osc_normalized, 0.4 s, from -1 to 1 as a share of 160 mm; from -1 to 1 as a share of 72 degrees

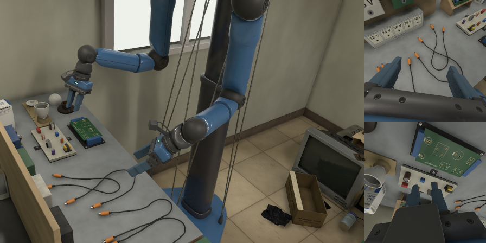R 450 -275 129, 33 0 -94, -43 89 -15, 26. L 481 197 170, 59 -49 -64, -72 -68 -13, 94. Base. Camera 1019 887 901, -61 -58 -54, -73 67 11

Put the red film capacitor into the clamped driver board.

[0.345, -0.112, -0.116, -0.139, 0.260, 0.238, 0.45, 0.000, 0.000, 0.000, 0.000, 0.000, 0.000, -1.00, 0.000, 0.000, 0.000]
